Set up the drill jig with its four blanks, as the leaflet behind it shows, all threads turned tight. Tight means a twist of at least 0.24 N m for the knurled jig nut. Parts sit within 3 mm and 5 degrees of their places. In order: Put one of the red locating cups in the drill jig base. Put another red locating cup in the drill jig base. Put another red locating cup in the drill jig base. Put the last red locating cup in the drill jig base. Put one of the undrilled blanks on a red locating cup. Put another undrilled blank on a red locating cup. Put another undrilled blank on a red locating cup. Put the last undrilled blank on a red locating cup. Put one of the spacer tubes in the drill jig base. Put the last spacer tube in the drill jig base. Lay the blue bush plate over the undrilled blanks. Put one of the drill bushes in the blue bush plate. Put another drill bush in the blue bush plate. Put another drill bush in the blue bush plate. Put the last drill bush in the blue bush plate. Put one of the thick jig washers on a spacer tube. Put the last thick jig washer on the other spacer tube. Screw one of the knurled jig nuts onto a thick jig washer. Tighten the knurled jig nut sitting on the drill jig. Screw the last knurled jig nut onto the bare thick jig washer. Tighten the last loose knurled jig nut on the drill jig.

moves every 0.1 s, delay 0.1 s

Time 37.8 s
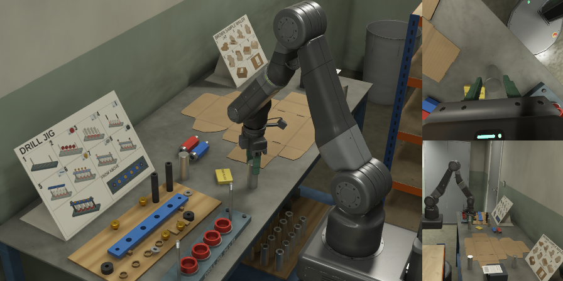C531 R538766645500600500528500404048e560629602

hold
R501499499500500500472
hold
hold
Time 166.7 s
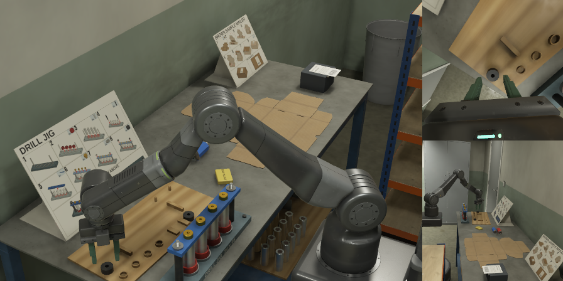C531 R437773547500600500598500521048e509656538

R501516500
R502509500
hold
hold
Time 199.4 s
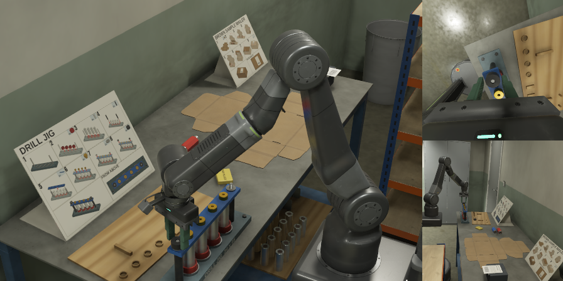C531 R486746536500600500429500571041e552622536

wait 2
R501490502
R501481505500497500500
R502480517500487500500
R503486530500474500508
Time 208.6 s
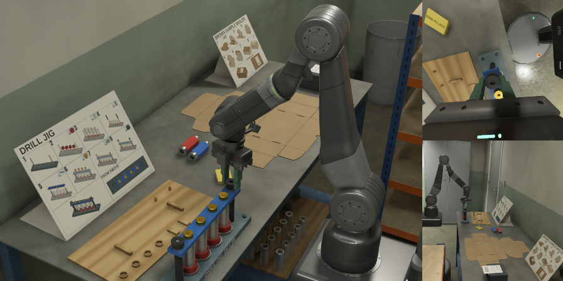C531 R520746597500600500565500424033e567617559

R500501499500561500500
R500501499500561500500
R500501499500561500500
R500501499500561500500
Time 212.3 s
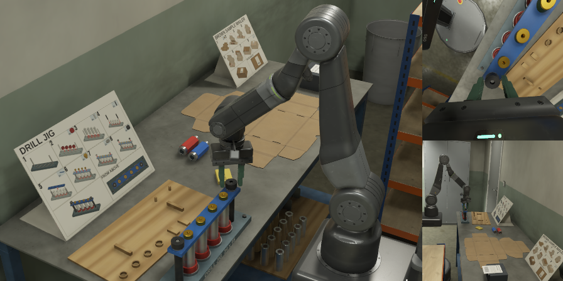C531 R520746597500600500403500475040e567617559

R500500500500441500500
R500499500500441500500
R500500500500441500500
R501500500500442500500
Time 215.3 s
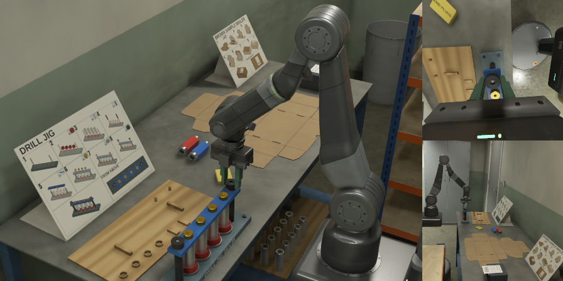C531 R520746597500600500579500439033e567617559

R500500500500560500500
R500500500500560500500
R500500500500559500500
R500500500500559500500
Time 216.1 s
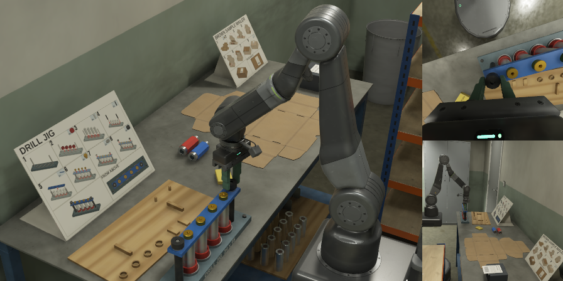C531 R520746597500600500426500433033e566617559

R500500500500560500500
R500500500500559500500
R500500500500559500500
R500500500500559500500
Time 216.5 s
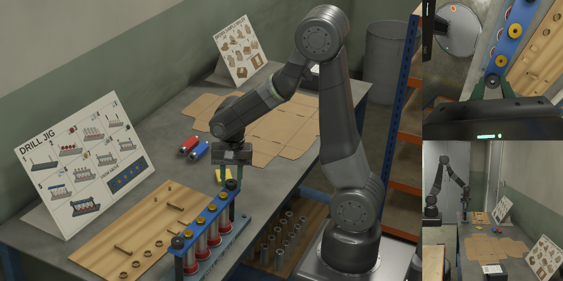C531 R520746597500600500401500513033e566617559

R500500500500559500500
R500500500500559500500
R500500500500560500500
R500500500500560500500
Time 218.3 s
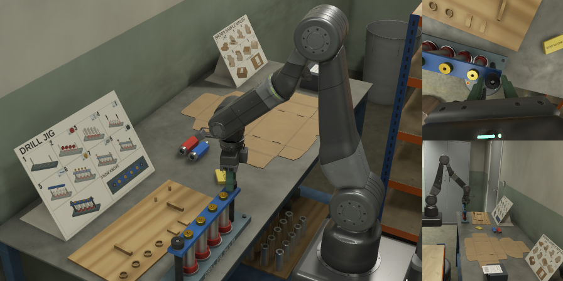C531 R520746597500600500512500599040e566617559

R501499500500443500500
R501499500500440500500
R501499500500440500500
R500499500500440500500
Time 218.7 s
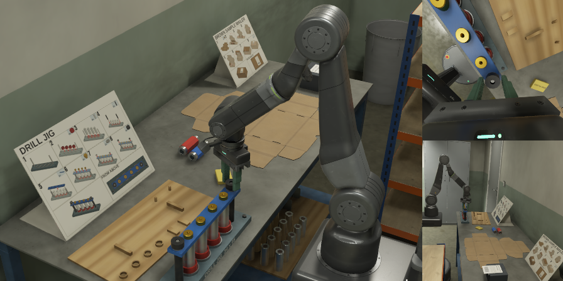C531 R520746597500600500434500575040e566617559

R500500500500440500500
R500500500499440500500
R501500499499440500500
R501499499500439500500
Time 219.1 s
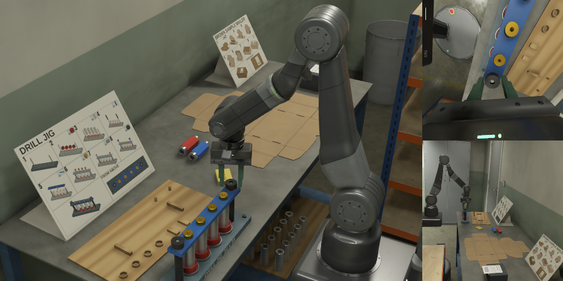C531 R520746597500600500400500497040e566617559

R501499500500439500500
R500500500500440500500
R500500500500440500500
R500500499500440500500
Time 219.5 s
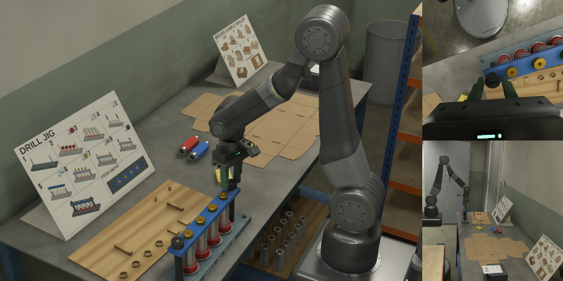C531 R520746597500600500439500421040e566617559

R501499500500440500500
R501499500500440500500
R501500500500440500500
R500500499500440500500
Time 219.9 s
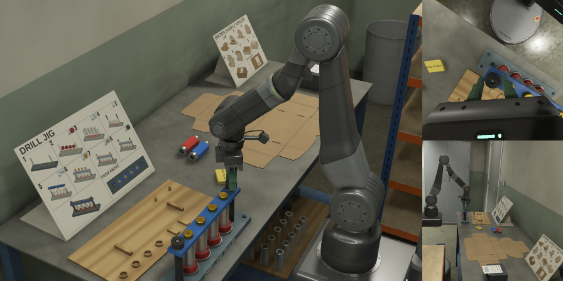C531 R520746597500600500523500403040e567617559

R500500499500440500500
R500499500500439500500
R501499500500439501500
R501500500500440501500
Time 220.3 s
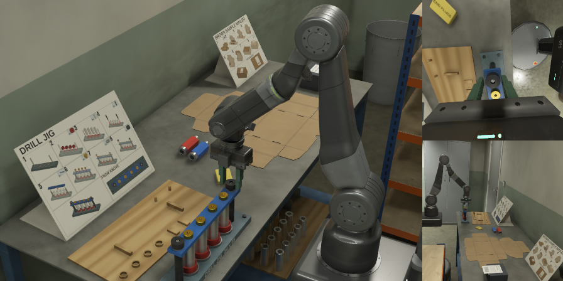C531 R520746597500600500590500457040e566617559

R501500500500440500500
R501500500500440500500
R500499499500440500500
R500499499500444500486
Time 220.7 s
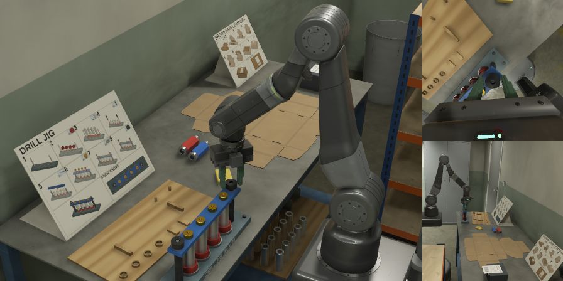C531 R520746597500600500591500542040e566617559

R500499500500464500500
R501500500
R501500500500498500500
hold
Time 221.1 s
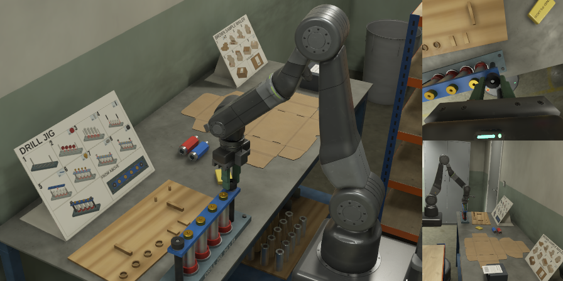C531 R520746597500600500565500576033e566617559

hold
R501500499500504500500
R501500499500525500504
R501500499500547500500
R500500499500558500500
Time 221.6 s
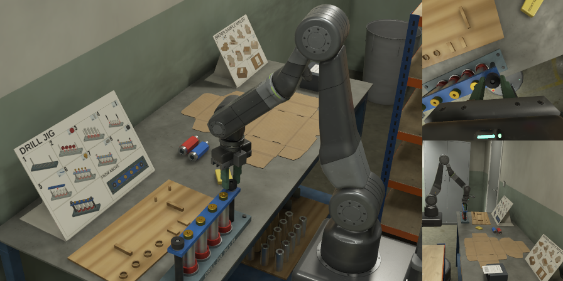C531 R520746597500600500581500559033e567617559

R500500499500560500500
R500500499500561500500
R500500499500561500500
R500500499500561500500
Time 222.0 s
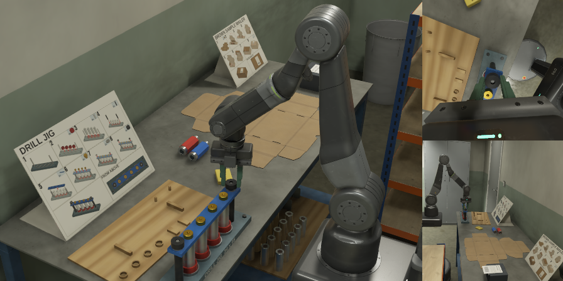C531 R520746597500600500597500475033e567617559

R500500499500561500500
R500500499500561500500
R500500499500560500500
R500500499500560500500
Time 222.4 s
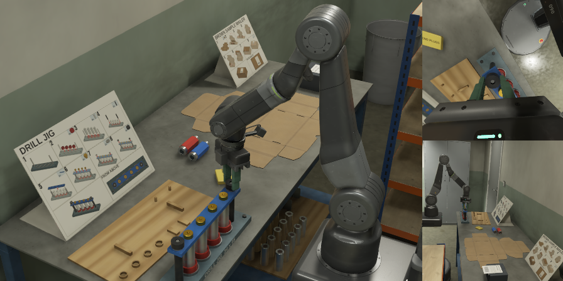C531 R520746597500600500542500409033e567617559

R499500500500561500500
R500500500500561500500
R500500500500560500500
R500500500500560500500
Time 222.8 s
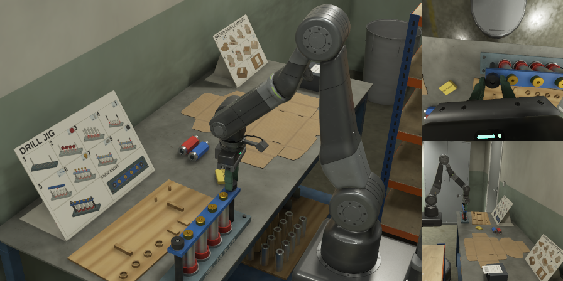C531 R520746597500600500456500410033e567617559

R500500500500560500500
R500500500500560500500
R500500500500560500500
R500500500500561500500
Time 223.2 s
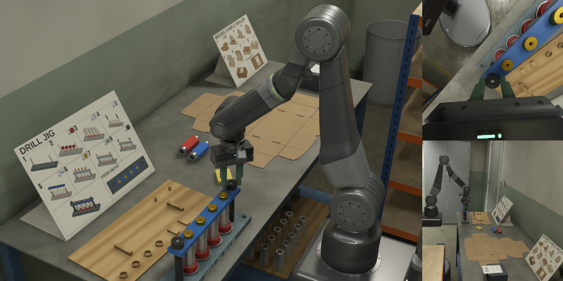C531 R520746597500600500403500477033e567617559

R500500500500561500500
R500500500500560500500
R500500500500560500500
R500500500500560500500
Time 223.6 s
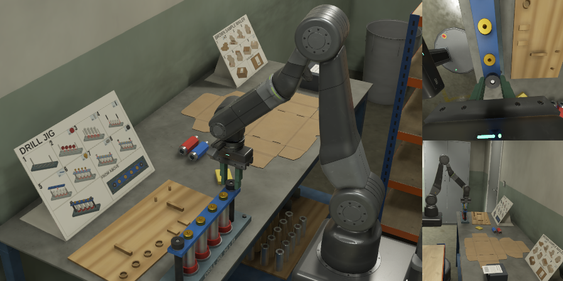C531 R520746597500600500421500561033e566617559

R501500500500560500500
R501500500500560500500
R501500500500557500500
R501500500500536500500
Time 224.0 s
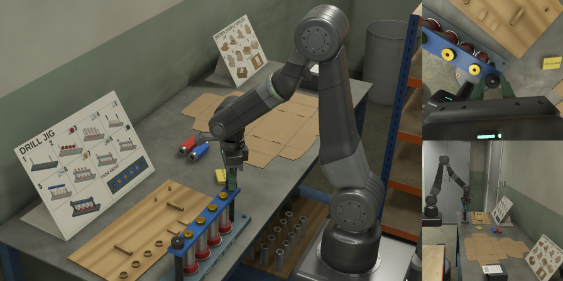C531 R520746597500600500496500600033e566617559

R501500500500514500500
hold
hold
R501500499500499500510
R501500499500499500507
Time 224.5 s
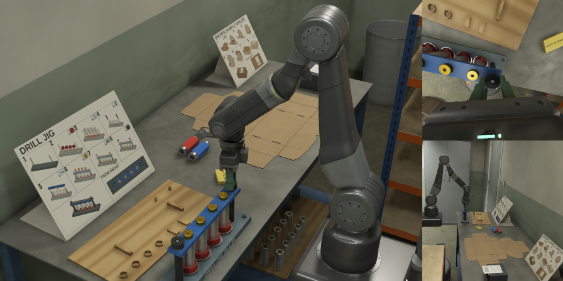C531 R520746597500600500519500598033e566617559

hold
hold
hold
hold
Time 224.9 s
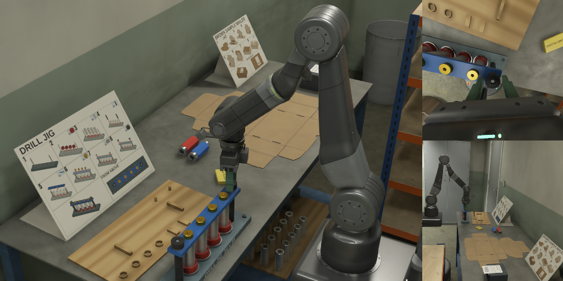C531 R520746597500600500518500598040e566617559

R500500500500496500500
R500499500500476500500
R500498500500454500500
R501498500500442500500
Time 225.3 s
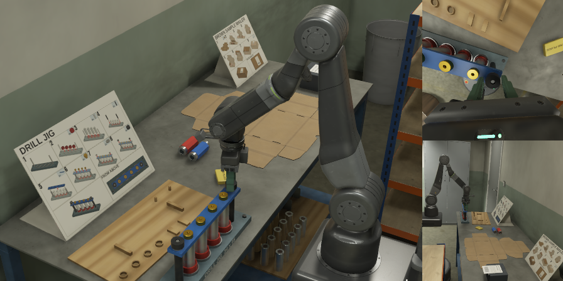C531 R520746597501600500504500600040e566617559

R501499500500440500500
R500500500500440500500
R500500500499440500500
R501500500499439500500
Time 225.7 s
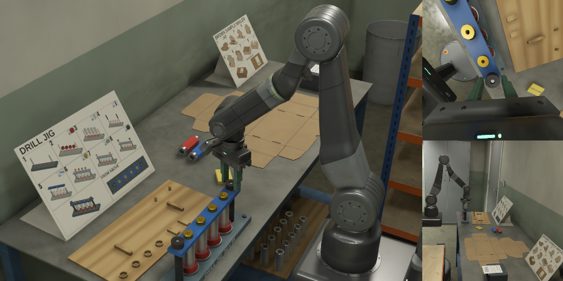C531 R520746597500600500427500568040e566617559

R501500500500440500500
R501499499500440500500
R500499499500440500500
R500499500500440500500
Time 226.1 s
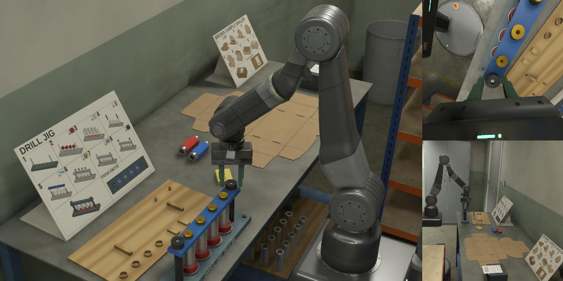C531 R520746597501600500401501486040e566617559

R500500500500440500500
R501500500500439500500
R501500500500439500500
R501499500500440500500
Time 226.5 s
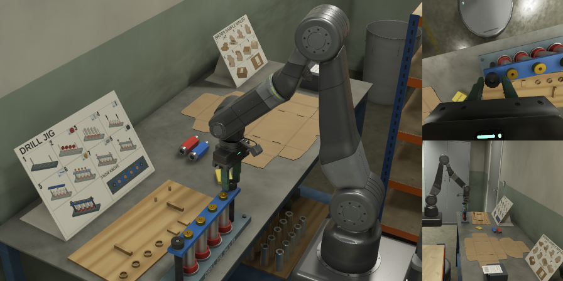C531 R520746597500600500449500414040e566617559

R500499499500440500500
R500500499500440500500
R500500500500440500500
R501500500500440500500
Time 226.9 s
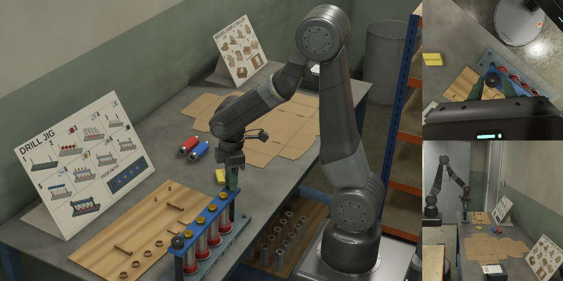C531 R520746597500600500534500406040e567617559

R501499500500440500500
R501499499500440500500
R500500500500440500500
R500500500500440500500
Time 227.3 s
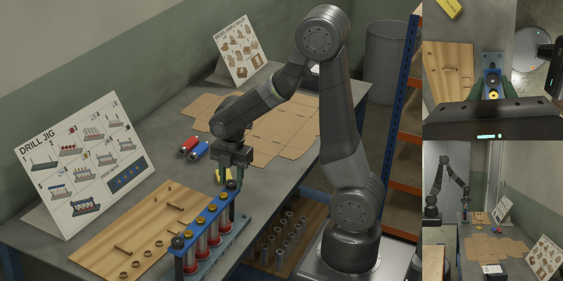C531 R520746597500600500594500466040e567617559

R501500500500439500500
R501499499500439500500
R501499499500444500486
R500500500500465501500
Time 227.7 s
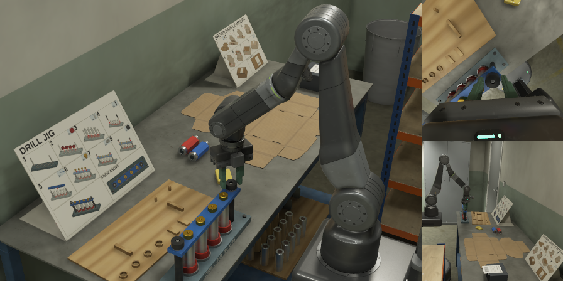C531 R520746597500600500585500552040e566617559

R500500500500487501500
R501500500500498500500
hold
hold
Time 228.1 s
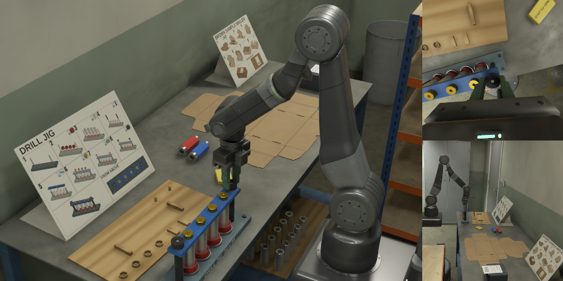C531 R520746597500600500565500576033e567617559

R501499499500504500500
R501499499500525500500
R501499499500547500504
R500499499500558500500
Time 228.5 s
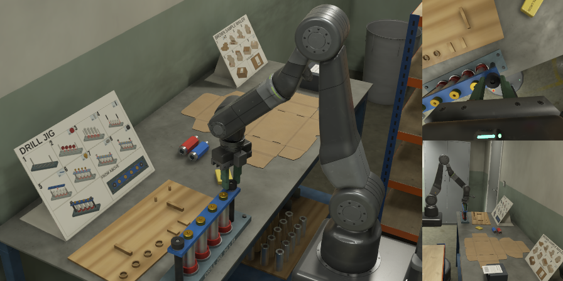C531 R520746597500600500581500558033e567617559

R500499499500560500500
R500499499500560500500
R500499499500560500500
R500499499500560500500
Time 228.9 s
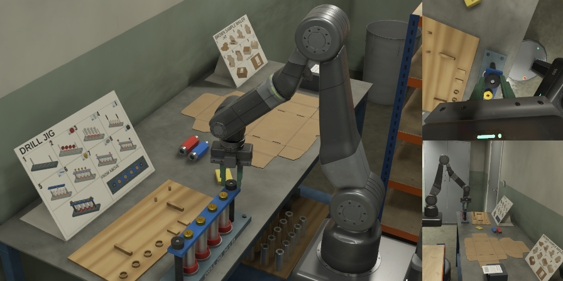C531 R520746597500600500597500475033e567617559

R500500499500560500500
R500500499500560500500
R500500499500560500500
R500500499500560500500
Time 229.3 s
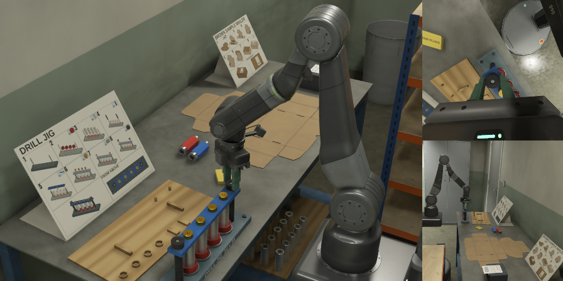C531 R520746597500600500542500409033e567617559

R500500500500561500500
R500500500500561500500
R500500500500560500500
R500500500500560500500
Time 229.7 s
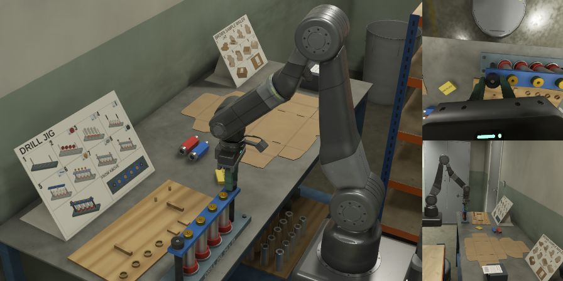C531 R520746597500600500456500410033e566617559

R500500500500560500500
R500500500500560500500
R500500500500560500500
R500499500500560500500
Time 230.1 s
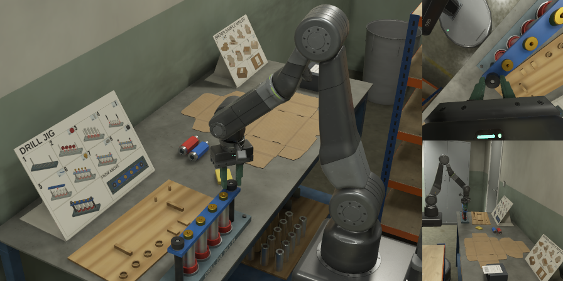C531 R520746597500600500403500477033e566617559

R500499500500560500500
R500499500500561500500
R500499500500561500500
R500499500500560500500
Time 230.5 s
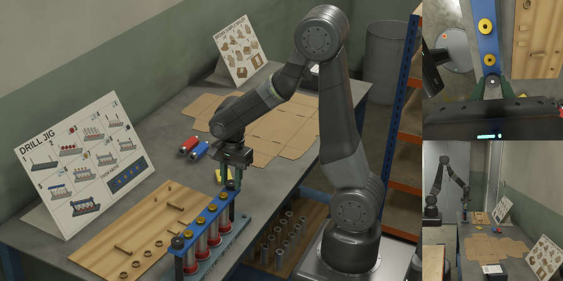C531 R520746597500600500421500561033e566617559

R501499500500560500500
R501499500500560500500
R501499500500556500500
R501499500500536500500
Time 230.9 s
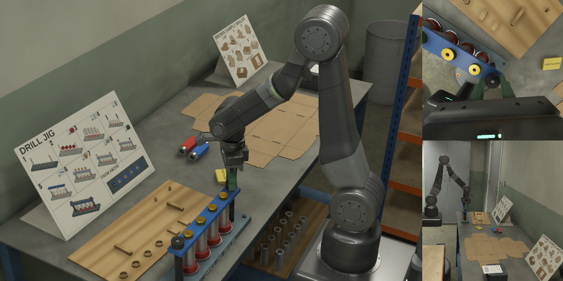C531 R520747597500600500496500600033e566617559

hold
R501499500500502500500
hold
R501499499500500500510
R501499499500500500507
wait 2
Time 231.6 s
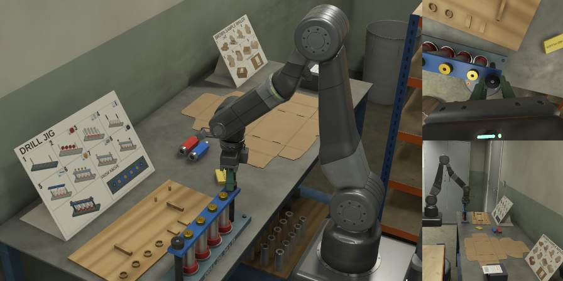C531 R520747597500600500517500599033e566617559

hold
R500500500
R500500500500496500500
R500499500500476500500
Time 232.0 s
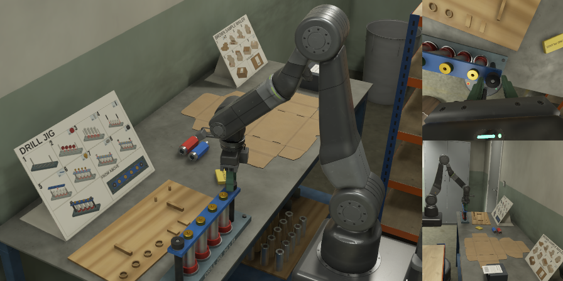C531 R520746597500600500517500599040e566617559

R501498500500454500500
R501499500500443500500
R501499500500441500500
R500500500500441500500
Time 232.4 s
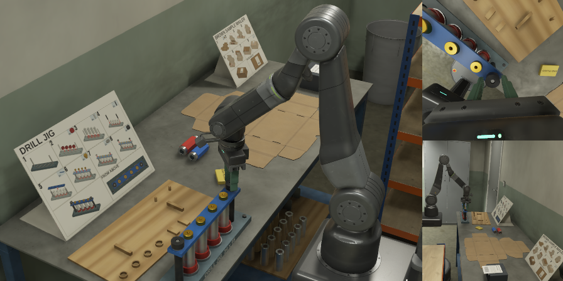C531 R520746597500600500462500593040e567617559

R500500500500441500500
R500500499500441500500
R501499499500440500500
R501499500500440500500
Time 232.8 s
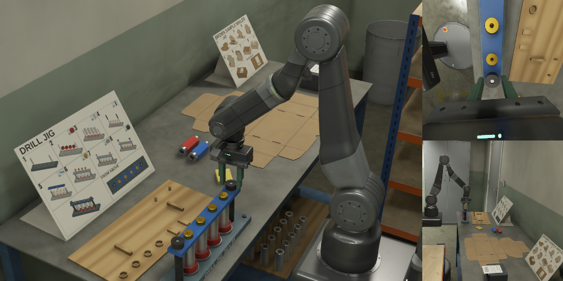C531 R520746597500600500405500531040e566617559

R501500500500441500500
R500500500500441500500
R500499500500445500486
R500499500500465500500
